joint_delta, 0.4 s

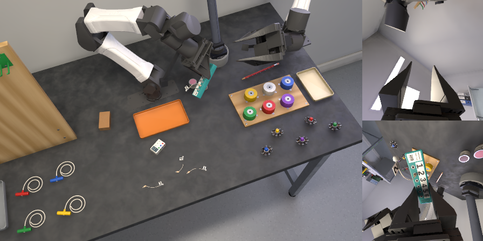R joints 51 -47 125 58 81 -59, 199 -142 997, 30 63 -72, -82 -21 -53, 29. L joints 43 -6 131 -65 53 58, 266 -70 1150, 10 -91 40, 80 -16 -58, 50. Camera 802 -421 1863, -48 14 -87, 38 92 -6

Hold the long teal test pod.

R414406536393435701490 L530520492453541562500
